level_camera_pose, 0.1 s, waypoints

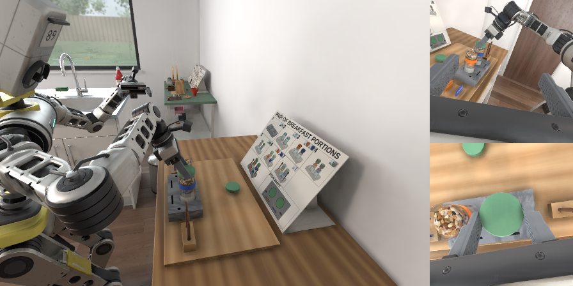R -86 378 570, 44 89 13, 27 1 -96, 55. L -345 232 941, 44 7 -90, -89 -8 -44, 110. Base. Camera 544, 1 44 90, 100 -2 0
R478594392544589513527501404055 L414558485544507410411492456110 B500500500

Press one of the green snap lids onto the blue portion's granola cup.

R478599392544589512526500404043
